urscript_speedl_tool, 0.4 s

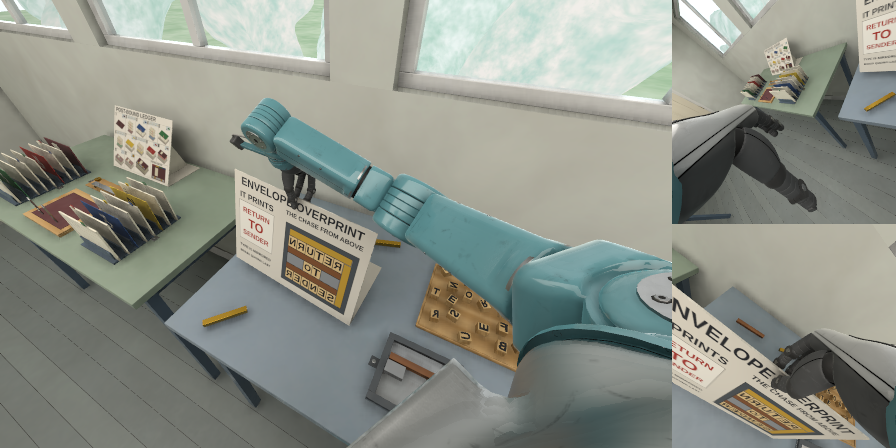R -93 403 513, -13 98 -17, 58 21 78, 0, tips 16 40 124, 28 51 124, 4 53 125. L -468 319 74, 0 100 0, 54 0 -84, 96, tips 15 12 123, 21 -106 124, 4 -106 125. Base. Head -33 43. Camera 698, 0 68 74, 100 0 0

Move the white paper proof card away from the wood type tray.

speedl(in_tool([-0.001, -0.012, -0.051, 0.00, 0.00, 0.00]), a=5) # right
rq_move(255) # right
set_thumb([0.003, 0.003, -0.001]) # right
set_index([-0.002, -0.005, -0.003]) # right
set_middle([0.000, 0.000, 0.000]) # right
speedl(in_tool([0.000, 0.000, 0.000, 0.00, 0.00, 0.00]), a=5) # left
rq_move(0) # left
set_thumb([0.000, 0.000, 0.000]) # left
set_index([0.000, 0.000, 0.000]) # left
set_middle([0.000, 0.000, 0.000]) # left
set_base([0.000, 0.000, 0.000])
set_head([0.00, 0.00])
